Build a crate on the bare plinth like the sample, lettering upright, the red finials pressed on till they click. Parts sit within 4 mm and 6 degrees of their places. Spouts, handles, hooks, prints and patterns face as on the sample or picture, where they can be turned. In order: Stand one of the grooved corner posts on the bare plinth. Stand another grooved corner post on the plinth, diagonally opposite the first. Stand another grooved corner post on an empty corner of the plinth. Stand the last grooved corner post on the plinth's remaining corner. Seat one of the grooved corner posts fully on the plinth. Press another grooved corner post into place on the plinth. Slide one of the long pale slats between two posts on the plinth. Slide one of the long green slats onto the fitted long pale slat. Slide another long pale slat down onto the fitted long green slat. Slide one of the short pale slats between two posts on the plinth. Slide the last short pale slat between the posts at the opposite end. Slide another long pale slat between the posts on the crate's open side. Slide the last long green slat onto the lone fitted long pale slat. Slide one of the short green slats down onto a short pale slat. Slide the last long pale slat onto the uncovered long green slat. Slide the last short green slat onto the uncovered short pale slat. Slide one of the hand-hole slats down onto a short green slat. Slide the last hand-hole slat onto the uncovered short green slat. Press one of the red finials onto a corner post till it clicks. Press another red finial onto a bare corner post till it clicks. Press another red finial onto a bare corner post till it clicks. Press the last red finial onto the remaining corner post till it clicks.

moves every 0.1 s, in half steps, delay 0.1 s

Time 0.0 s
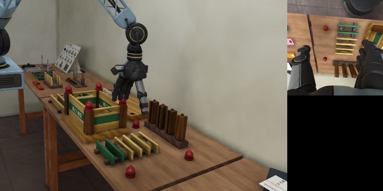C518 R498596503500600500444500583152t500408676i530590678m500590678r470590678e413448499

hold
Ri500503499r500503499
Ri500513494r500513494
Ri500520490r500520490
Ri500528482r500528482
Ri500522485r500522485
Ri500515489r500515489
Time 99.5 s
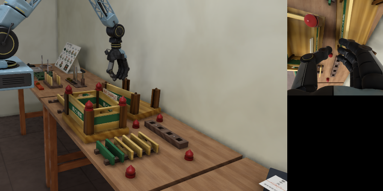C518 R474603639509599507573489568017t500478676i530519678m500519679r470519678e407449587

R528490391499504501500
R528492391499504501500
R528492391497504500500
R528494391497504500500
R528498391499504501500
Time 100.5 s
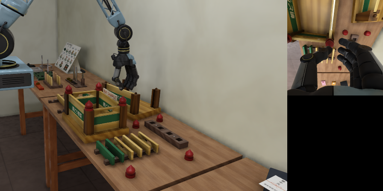C518 R488601583508600506578490562017t500478676i530519678m500519679r470519678e413442559

R530524393
R528530397499504499500
R526542401499504499500
R525550402500506500500
R523564409
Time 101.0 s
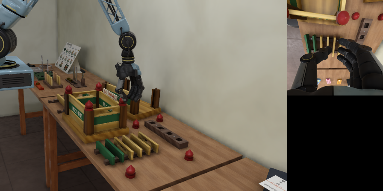C518 R495609556508600505580491559017t500478676i530519678m500519679r470519678e422445547

R521574419499504501500
R516588434497504500500
R514596450499506499500
R509600465
R506596476500502500500
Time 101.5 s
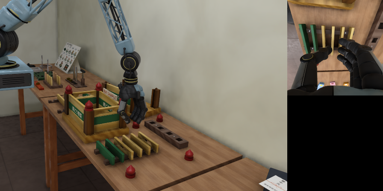C518 R500631538507600504583491555017t500478676i530519678m500519679r470519678e438458536

R501580489500502500500
R500558497
R500536500
R499522501
hold
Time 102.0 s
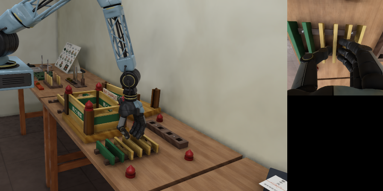C518 R500647535507600504583492555017t500478676i530519678m500519679r470519678e450471532

hold
hold
hold
R501512501
R501522501
R501534501
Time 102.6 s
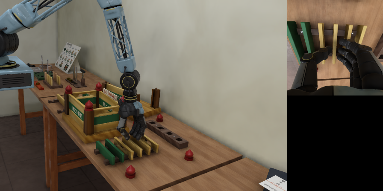C518 R500649536508600504583491555017t500478676i530519678m500519679r470519678e452474532

R501536501
R500530500
R501518499
R499508499
hold
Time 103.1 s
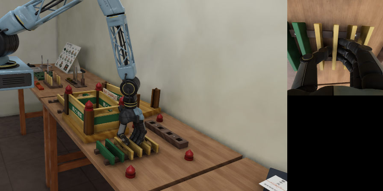C518 R500656536507600504583492555017t500478676i530519678m500519679r470519678e456478532

hold
Rt500504500i500496500m500495500r500497500
Rt500505500i500495500m500494500r500495500
Rt500505500i500495500m500494500
Rt500505500i500494500m500493499r500495500
